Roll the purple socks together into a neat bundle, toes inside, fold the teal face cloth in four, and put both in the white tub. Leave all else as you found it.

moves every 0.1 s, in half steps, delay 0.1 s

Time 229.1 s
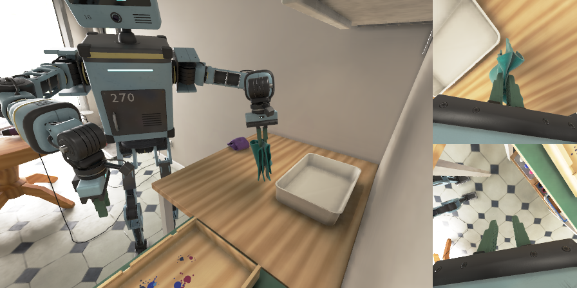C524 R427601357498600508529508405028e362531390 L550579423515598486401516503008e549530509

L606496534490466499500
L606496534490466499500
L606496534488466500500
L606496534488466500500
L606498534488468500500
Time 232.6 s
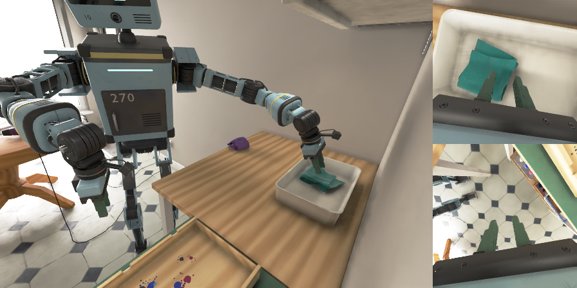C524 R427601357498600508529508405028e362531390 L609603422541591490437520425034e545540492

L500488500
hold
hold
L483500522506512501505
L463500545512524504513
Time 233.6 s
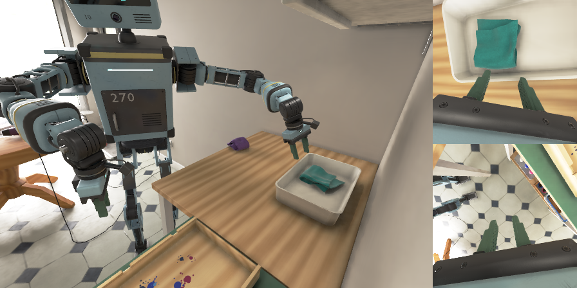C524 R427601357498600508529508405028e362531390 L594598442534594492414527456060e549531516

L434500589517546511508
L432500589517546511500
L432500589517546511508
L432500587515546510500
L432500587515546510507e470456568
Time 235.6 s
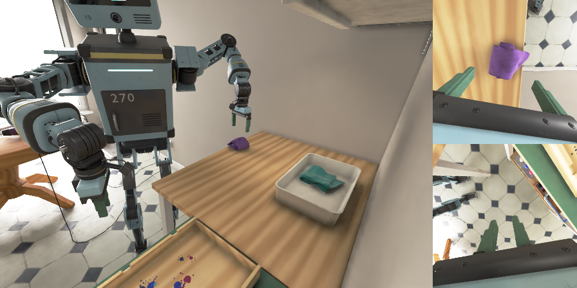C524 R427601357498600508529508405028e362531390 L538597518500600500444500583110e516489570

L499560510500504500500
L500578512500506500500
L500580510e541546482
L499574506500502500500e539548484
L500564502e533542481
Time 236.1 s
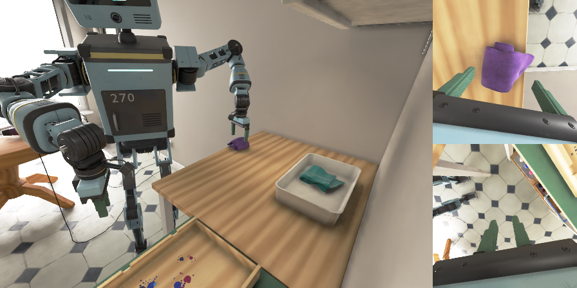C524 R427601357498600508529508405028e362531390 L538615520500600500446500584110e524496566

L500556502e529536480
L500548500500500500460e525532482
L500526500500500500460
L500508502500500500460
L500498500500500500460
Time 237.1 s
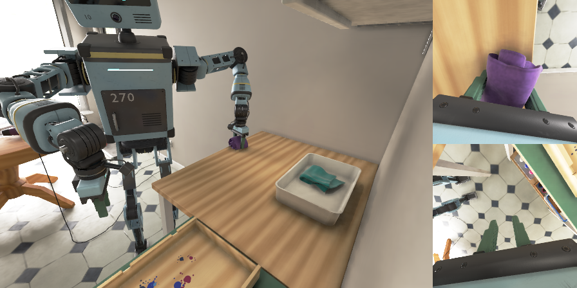C524 R427601357498600508529508405028e362531390 L538626520500600500447500585059e531505562

L500500500500500500490
L500500500500500500490
L500500500500500500490
L500500500500500500490
L500500502500500500490
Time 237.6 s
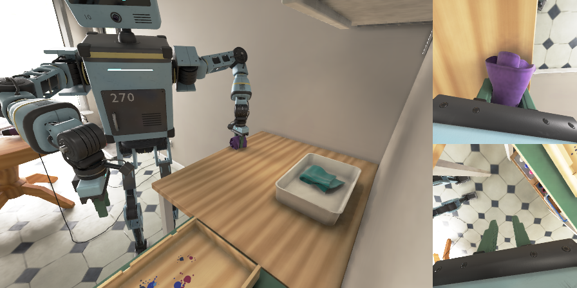C524 R427601357498600508529508405028e362531390 L538626520500600500447500585031e531505562

L500502502500500500490
L500502500500500500490
L500502500
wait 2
L500502500500500500492
L500496498
L505472495
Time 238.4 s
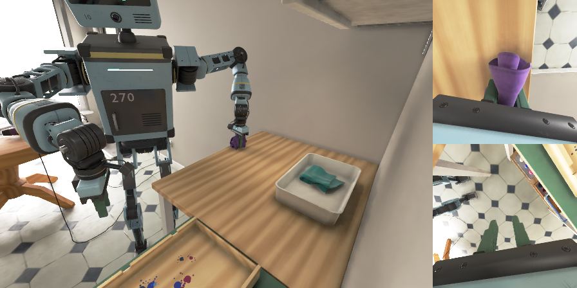C524 R427601357498600508529508405028e362531390 L538626521500600500447500585020e531505562

L508444489e475468517
L511422483e466460523
L511412479e462460523
L516410476502498500500e465462519
L519418468500494500500e474474512
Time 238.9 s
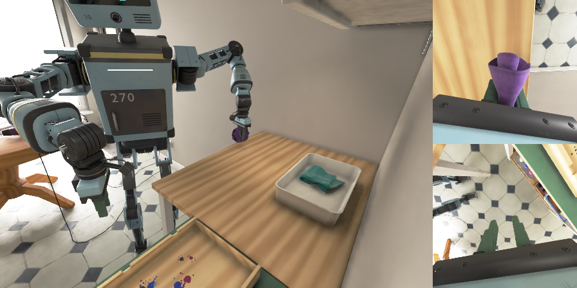C524 R427601356498600508529508405028e362531390 L540610517500600500447501585020e524496567

L528430448496482497500e496492501
L535448426495470495500e520512487
L544472412495462495500e545532468
L549492402493456495500e557544454
L550498398489452494500e556548452
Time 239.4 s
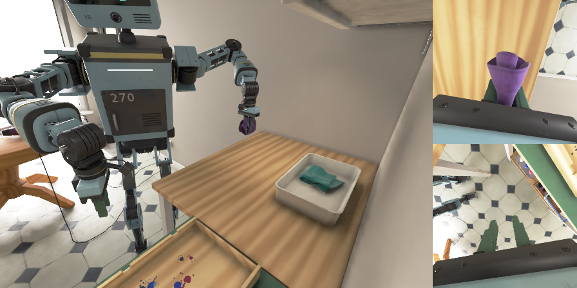C524 R427601357498600508529508405028e362531390 L548593501503600497431504572020e525496565

L548500398489450492500e552550447
L548498398489452494500e552550439
L548498398488452496500e545550440
L550498398486452496500
L547502400486452496500
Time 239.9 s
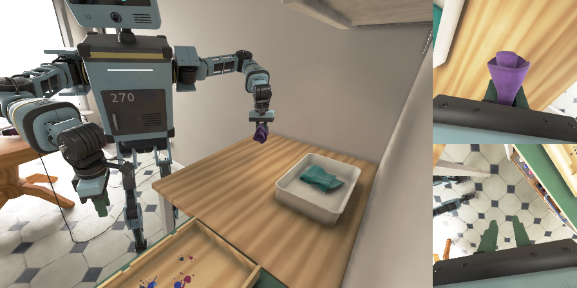C524 R427600356498600508529508405028e362531390 L560593473509599491407512535020e540510549

L549496400486452496500
L547498400486452496500
L548500398484452498505
L548500398484452498500
L549498400484452500500e511540413
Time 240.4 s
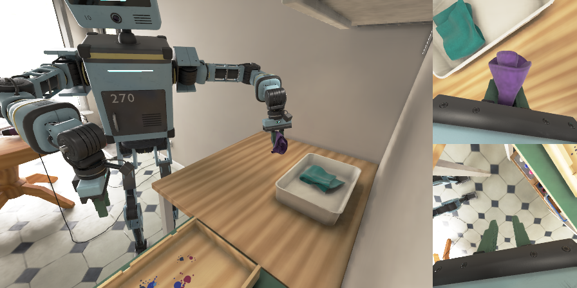C524 R427601357498600508529508405028e362531389 L574592443517597484402515485020e549527524

L549498400482454499500
L550498398482454499500
L547502400482454499500
L547504400480454499500
L546514408482458501500
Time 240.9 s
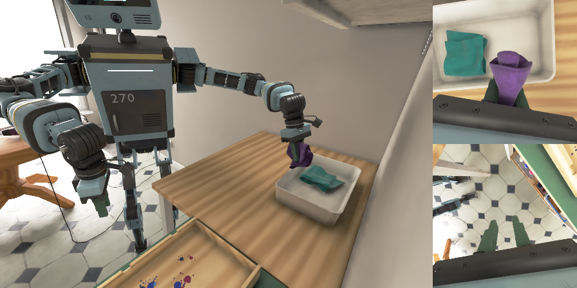C524 R427601357498600508529508405028e362531390 L585592418523595479415509447019e548535503

L537540429486468502500
L525566453490478499500
L513584478
L505588495
L502582502498500500500e481528481
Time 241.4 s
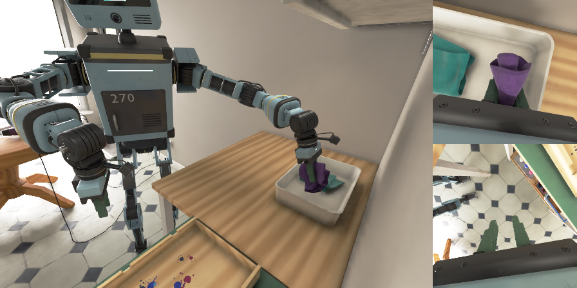C524 R427601357498600508529508405028e362531390 L593607401527593476432501427019e540545481

L502570502
L502552502
L500542502
L500520500
hold
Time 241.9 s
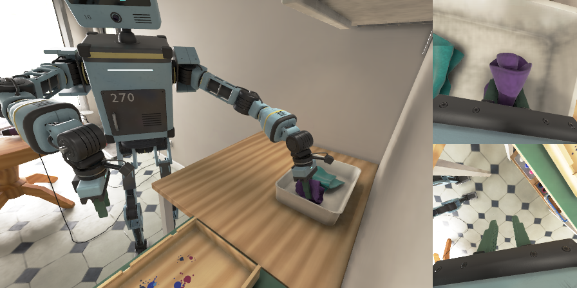C524 R427601357498600508529508405028e362531390 L593623401527593475432500427019e536550476

hold
hold
L502502500500498500540
R500500500500500500540 L502500500500498500540
R500500500500500500540 L500498500500500500540
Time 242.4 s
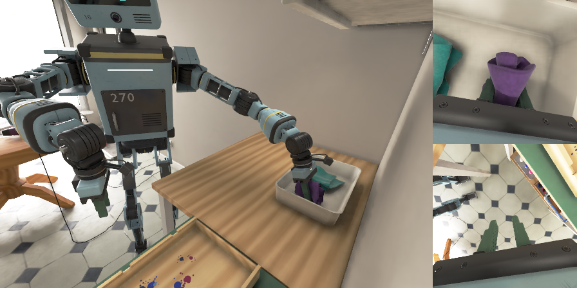C524 R427601357498600508529508405028e362531390 L593623401528593475432501427043e536550476

R500500500500500500540 L500496500500500500533
R500500500500500500540 L500496500
R500500500500500500540 L500490498
R500500500500500500539 L500468500
L500440500
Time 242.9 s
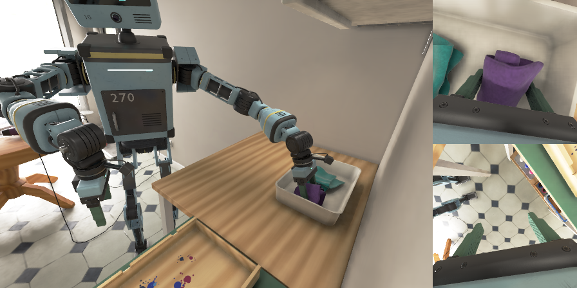C524 R427601357498600508529508405093e362531390 L593621401528593475432501427076e536550477

L500416500
L496406501500500500504
R500500500 L482406513502500502500
L465416531503500505511e530458555
L446438551507500507500
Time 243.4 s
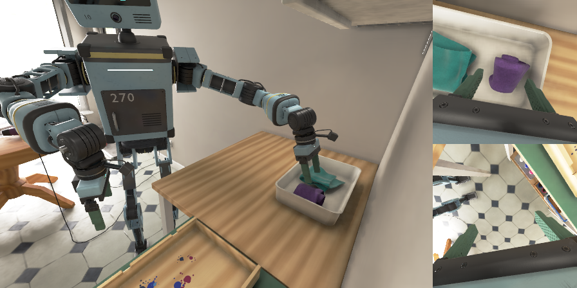C524 R427601356498600508529508405110e362531390 L590596404527593476432501427088e545539489

L428462564509500509509
L419476569508500511500
L417480570508500511508
L416482572508500511500
L419482571508500511505
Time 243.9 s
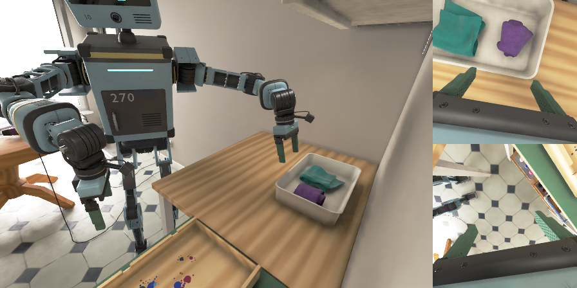C524 R427601357498600508529508405110e362531390 L569588423519597483432501427105e549532510

L433486559509500509500
L449490543507500509500
L472496522
hold
L498502500
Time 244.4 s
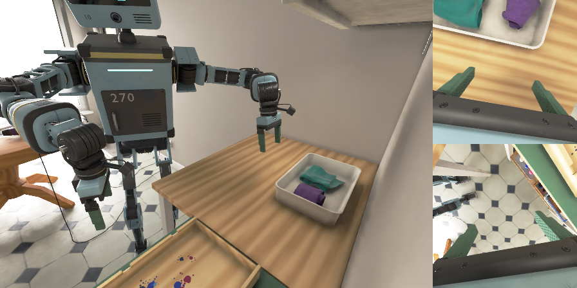C524 R427601357498600508529508405110e362531390 L558585433514598487432500427110e549529518

hold
hold
hold
hold
hold
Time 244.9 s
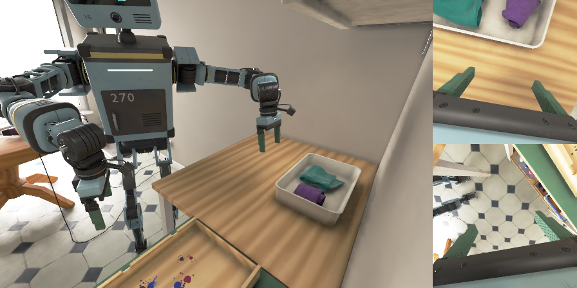C524 R427601357498600508529508405110e362531390 L558585433514598487432500427110e549529518

hold
hold
hold
hold
hold
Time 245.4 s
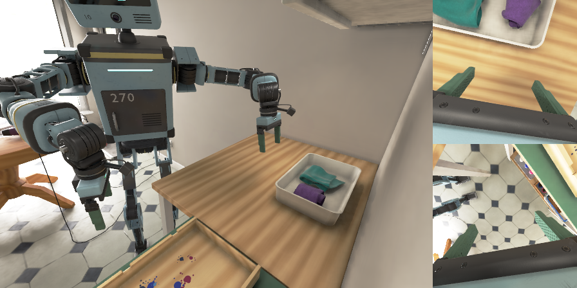C524 R427601357498600508529508405110e362531390 L558585433514598487432500427110e549529518

done
